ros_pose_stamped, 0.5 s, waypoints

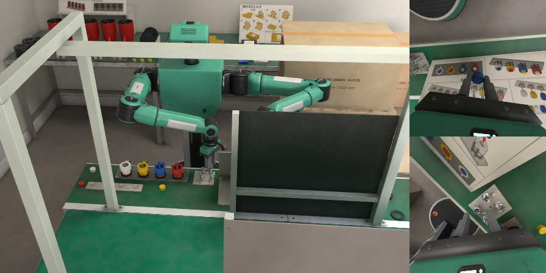R 434 129 70, 1 0 -100, 87 -50 1, 39. L 443 364 133, 21 -6 -98, 25 97 0, 28. Base. Camera 1988 273 1293, -82 -9 -56, -10 100 -2
right_pose: {position: {x: 0.4338, y: 0.1294, z: 0.0698}, orientation: {x: 0.865, y: 0.502, z: 0.004, w: 0.004}}
right_gripper: {position: 0.0386}
left_pose: {position: {x: 0.4427, y: 0.3638, z: 0.1331}, orientation: {x: 0.127, y: 0.986, z: -0.015, w: 0.106}}
left_gripper: {position: 0.0278}
base: {forward: 0.0000, left: 0.0000, turn_left: 0.000}

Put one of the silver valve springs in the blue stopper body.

right_pose: {position: {x: 0.4310, y: 0.1297, z: 0.0455}, orientation: {x: 0.865, y: 0.503, z: 0.003, w: 0.004}}
left_pose: {position: {x: 0.4427, y: 0.3636, z: 0.1329}, orientation: {x: 0.127, y: 0.986, z: -0.015, w: 0.106}}
left_gripper: {position: 0.0003}
